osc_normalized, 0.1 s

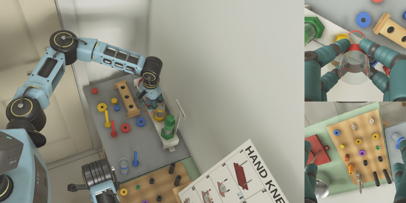R 284 29 282, 0 0 -100, 0 100 0, 112, tips 19 -66 131, 19 66 131, -19 66 131, -19 -66 131. L 461 424 182, 0 0 -100, -73 68 -1, 11, tips 19 13 130, 19 -14 131, -19 -15 131, -19 15 130. Base. Camera 359 -248 1308, 9 51 -85, 100 -8 5

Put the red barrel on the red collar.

[0.000, 0.000, 0.000, 0.000, 0.000, 0.000, -1.00, 0.000, 0.000, 0.000, 0.000, 0.000, 0.000, 0.000, 0.000, 0.000, 0.000, 0.000, 0.000, -0.003, 0.137, -0.005, -0.001, 0.002, 0.151, 1.00, 0.000, 0.000, 0.000, 0.000, 0.000, 0.000, 0.000, 0.000, 0.000, 0.000, 0.000, 0.000, 0.000, 0.000, 0.000]
